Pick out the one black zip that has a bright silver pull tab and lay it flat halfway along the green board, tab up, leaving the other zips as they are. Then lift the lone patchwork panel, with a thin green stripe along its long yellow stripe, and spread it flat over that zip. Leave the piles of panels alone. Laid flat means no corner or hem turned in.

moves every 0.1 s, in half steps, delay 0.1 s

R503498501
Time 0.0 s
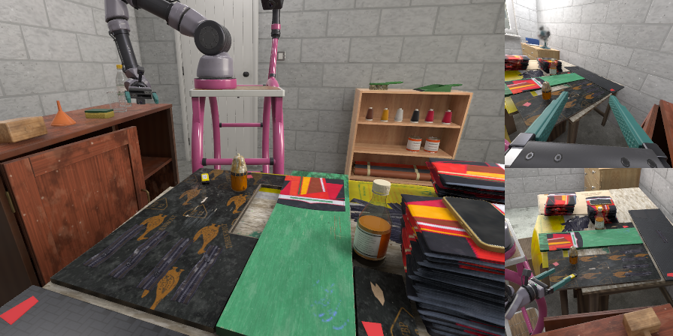C520 R404527492542514410410492457080e365422563

R503498492
R504500479504502500500
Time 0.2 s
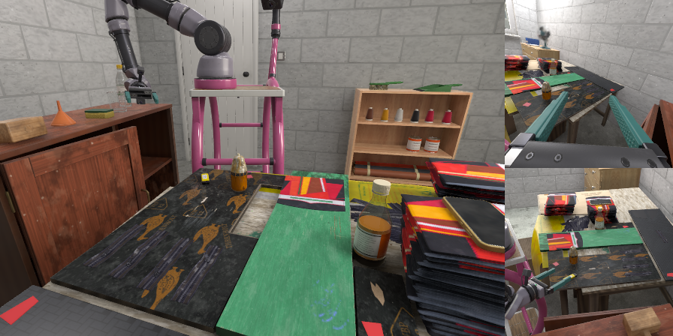C520 R404527492542514410410492457080e365423563

R506502455509504501500
R510504427514508503500
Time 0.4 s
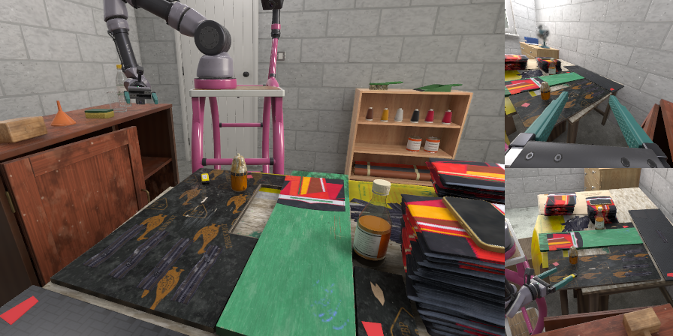C520 R404527489541516410410493458080e365422561

R514506406519510503500
R518508396520510503500
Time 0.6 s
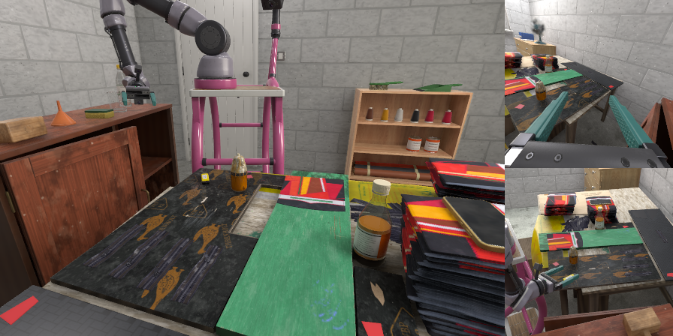C520 R406528477537523410408495461080e366418548

R524508393522510500500
R531508395522510500500e538470386
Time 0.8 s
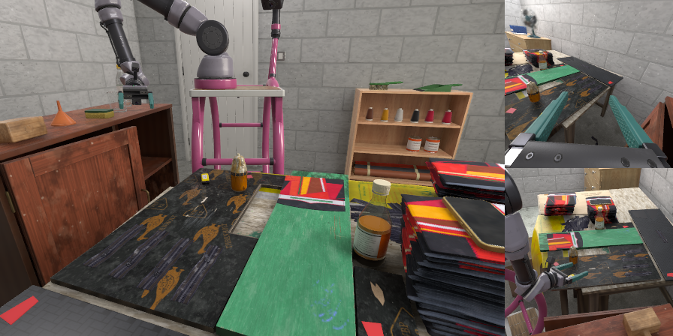C520 R408530466534530411407498463080e369415535

R541508399520510503500
R547510403519510503500
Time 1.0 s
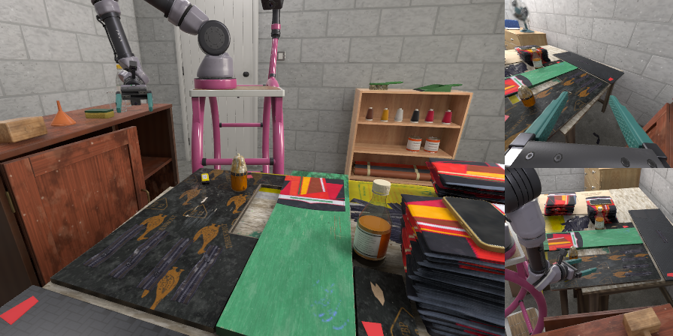C520 R412531455531537413406500466080e374412523

R556510409519510503500
R564510412518510501500
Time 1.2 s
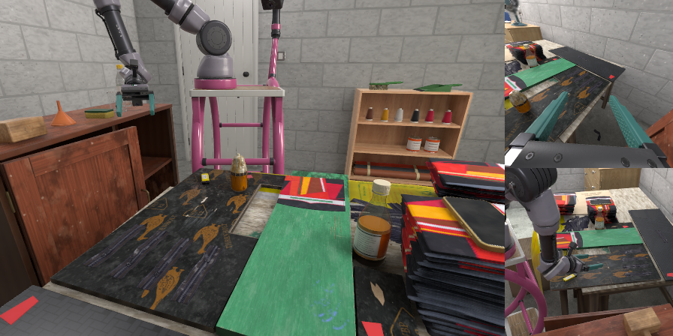C520 R416532447529542414405501468080e377411517

R573508419518510501500e578478400
R578510426518510501500e584480408
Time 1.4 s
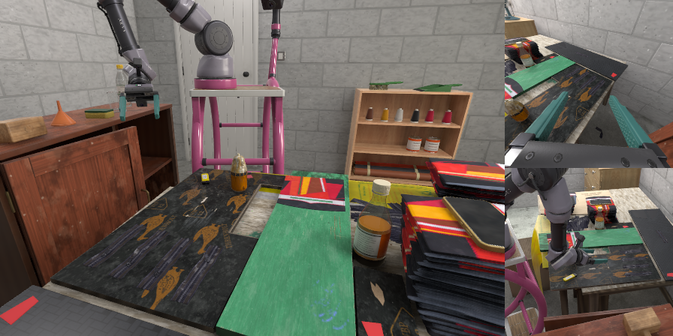C520 R423533438526547416404503472080e385409505

R585510433516508502500e592482411
R591510437516508502500e598484417
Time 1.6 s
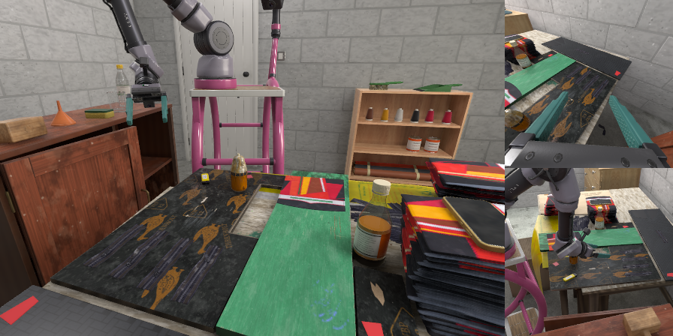C520 R434535428523554419403504475080e398406490

R597510446516508502500e602486427
R597508452514508503500e603488435
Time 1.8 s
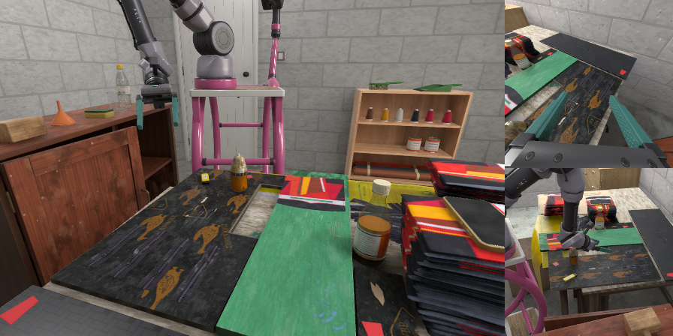C520 R441536423521558421403505477080e404405486

R599508458514508503500e604490443
R604510463513508501500e611490449
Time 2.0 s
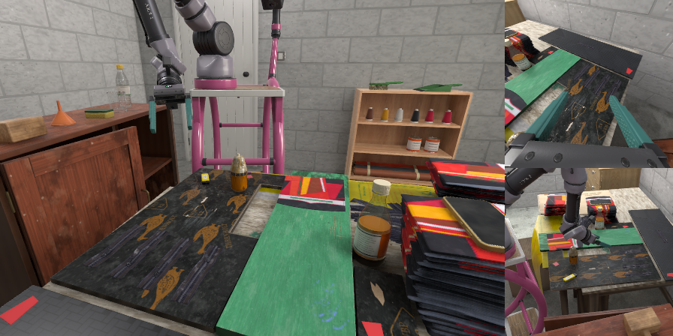C520 R451537418519562424402505480080e415404479

R595508473512506502500e618488457
R576506480509504501500e611488471
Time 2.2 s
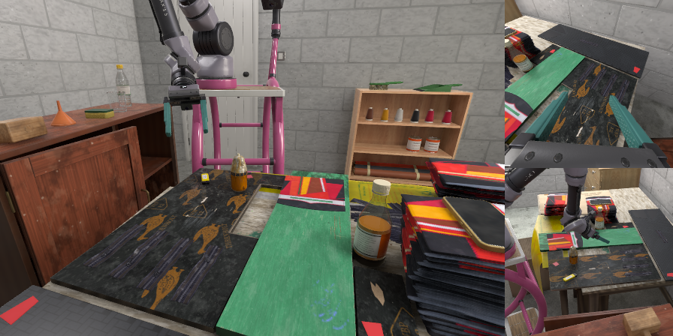C520 R465539414516566427402506483080e432402471

R563504485507504501500e607488481
R559504487507504501500e629486489
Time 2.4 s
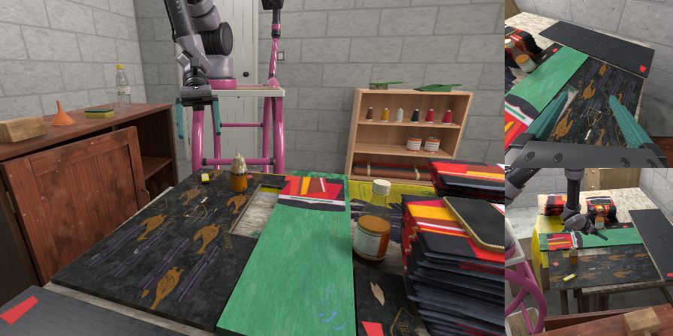C520 R470539412516568428401506484080e438402470

R563504490507504501500e656486498
R565502489506504500500e667492508
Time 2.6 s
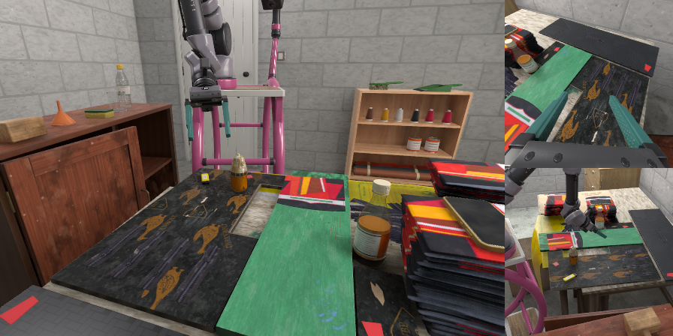C520 R478540411514570430401506486080e459400468

R563502490504504500500e663498519
R568504492505504502500e658506527
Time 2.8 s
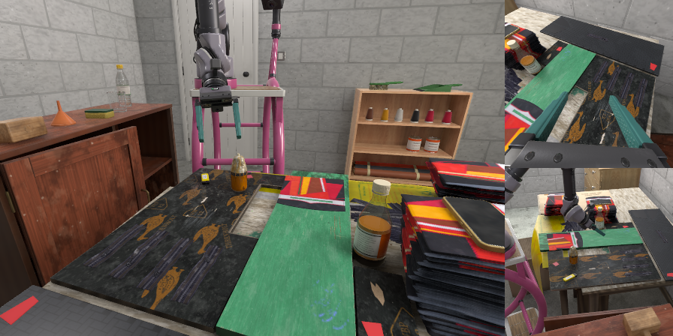C520 R483540409514571431401507487080e468399469

R577506493507502501500e658514538
R583504492507504501500e653518548
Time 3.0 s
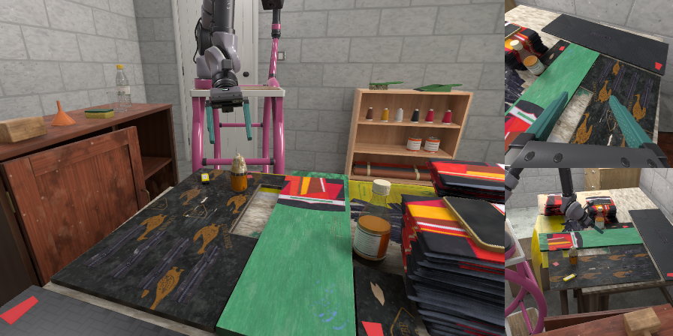C520 R490541408513573433401507489080e484400471

R594506492507504501500e649524559
R605508494507504501500e638530565
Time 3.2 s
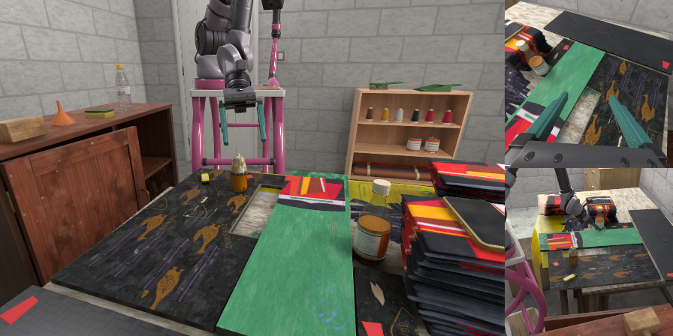C520 R501542407512575435401507490080e508403479

R613508496507504501500e625534569
R613506498507504501500e604532566
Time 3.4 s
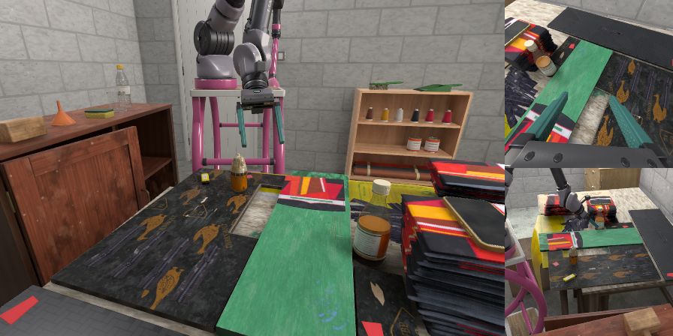C520 R510543406511577437401507491080e515405482

R612508500507504501500e587532560
R611508503507504501500e574532556
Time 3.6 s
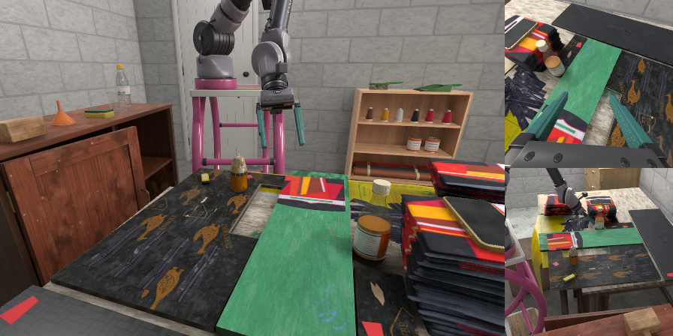C520 R522544406510578439400506493080e526408489

R612508505506504500500e566534551
R612508505504502500500e554532543
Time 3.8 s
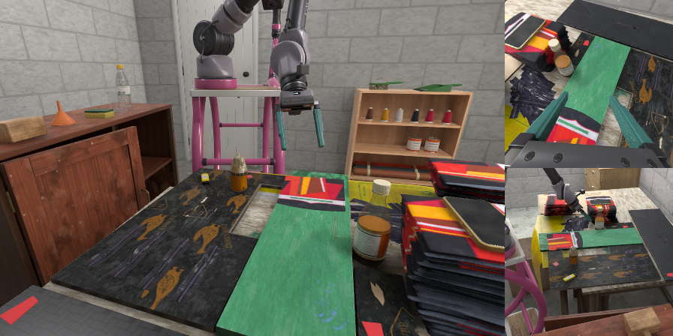C520 R534545406508580441400506494080e534412495

R611506507504502500500e544530534
R611506507504502500500e534526525
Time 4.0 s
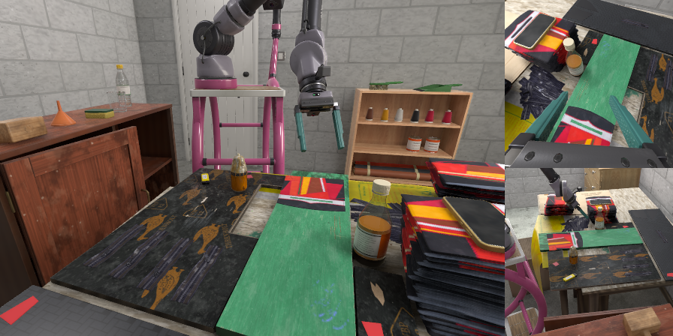C520 R549546407508581442400506495080e542417501

R611506509
R610506510502502499500
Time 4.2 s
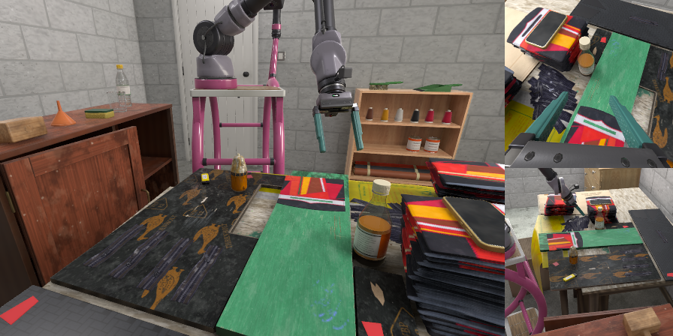C520 R561547407507582443400506496080e545419503

R610506512502502499500e507520491
R610506512502502499500e500522478
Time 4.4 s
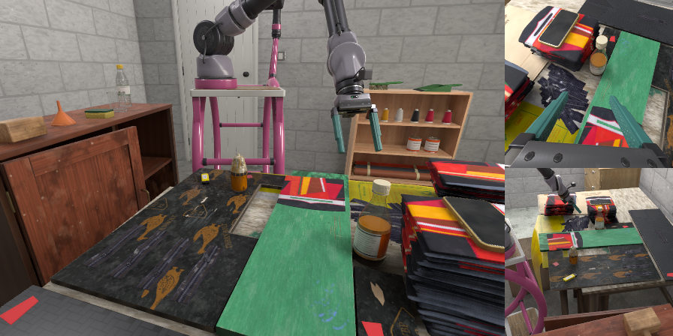C520 R570548408507582444400506497080e546420503

R605504510e497524471
R597504511502500499500e496528467
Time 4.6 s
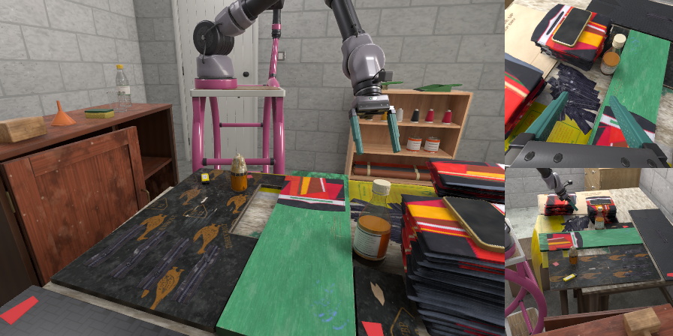C520 R582549409506583444400506497080e546423501

R572504508502500499500e498524473
R543500506e500516485
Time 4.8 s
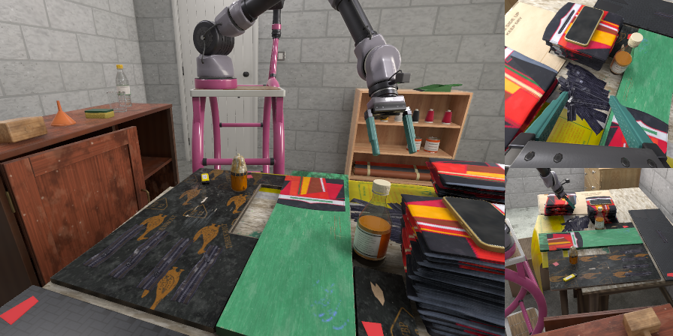C520 R592550410506583445400505497080e545426498

R520498503e502510495
R510498503
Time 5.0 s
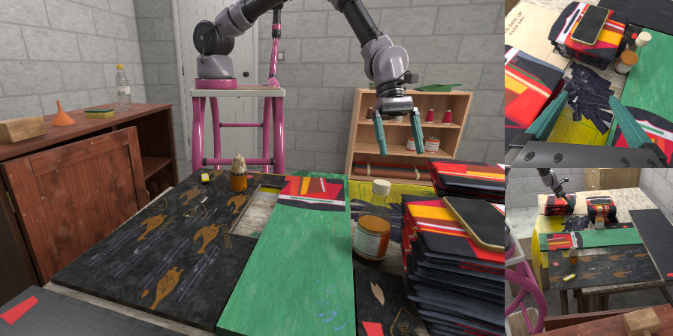C520 R595550410506583445400506498080e545428496

hold
R501498502
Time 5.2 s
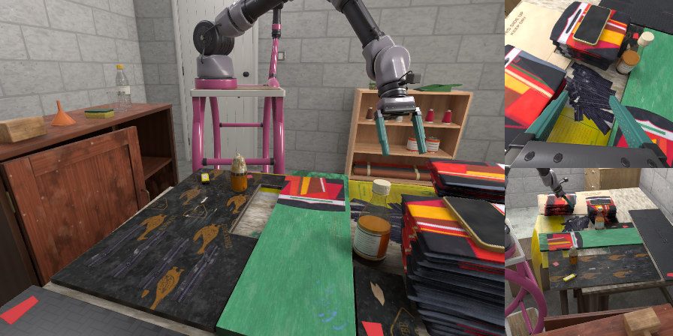C520 R596550410506583445400506498080e546428496

hold
R499496503
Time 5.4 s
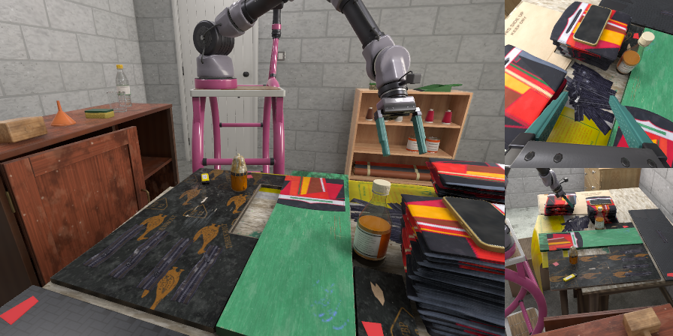C520 R597550410506583445400506498080e546428496

hold
hold
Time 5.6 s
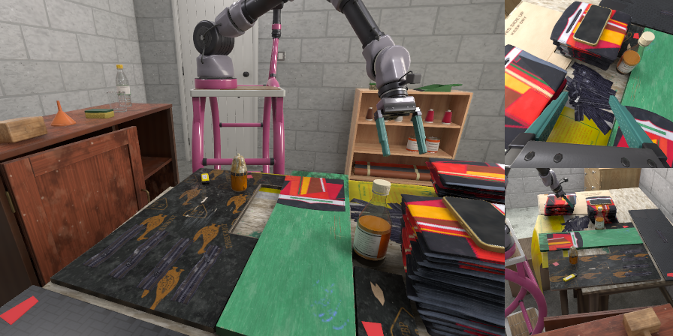C520 R596550410506583445400506497080e546428496

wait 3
R497494503
hold
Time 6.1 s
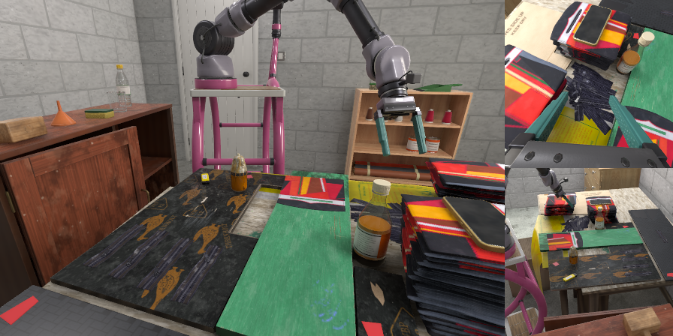C520 R596550410506583445400506497080e546428496

hold
hold
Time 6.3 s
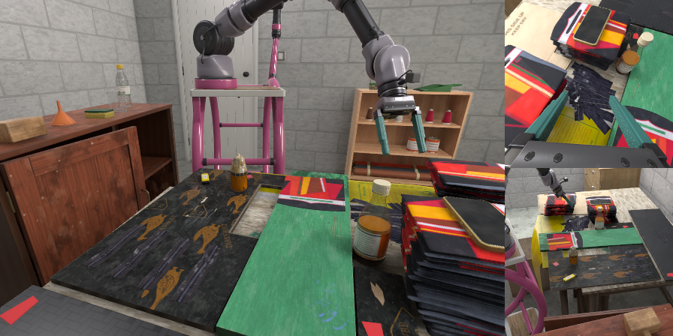C520 R596550410506583445400506497080e546428496

R503508501500500500495
R508522499500502500480
R516544496500504500500
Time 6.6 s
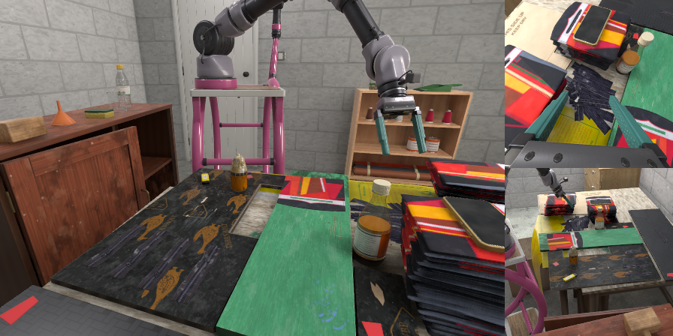C520 R596550410506583445400506497080e546428496

R526564494500504500460
R529582493500504500500
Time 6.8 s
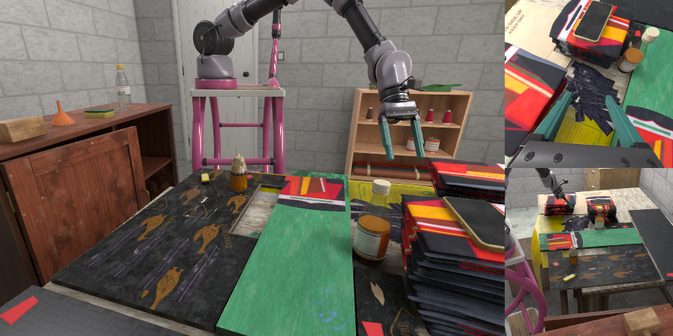C520 R598555410506583445400506499060e547433495

R534588493499506498485e517596478
R532584494499506498500
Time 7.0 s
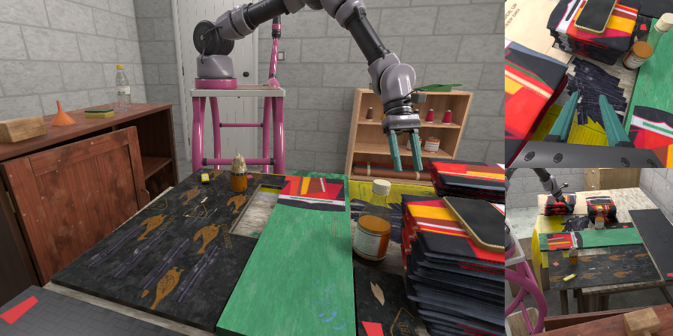C520 R602566409504584445400506501027e550447492

R527574493500504500495
R518550497500502500500
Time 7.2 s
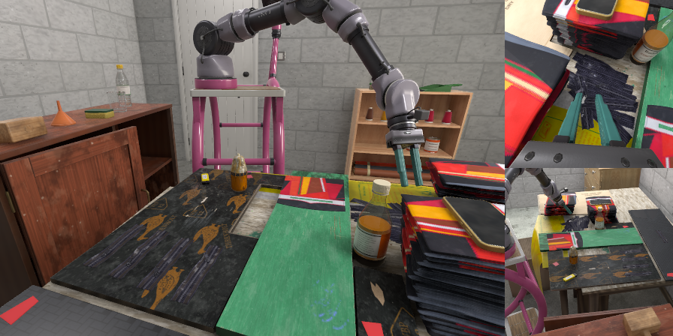C520 R605573408503583445400506503025e551453490

R510528498
R506510500e496518491
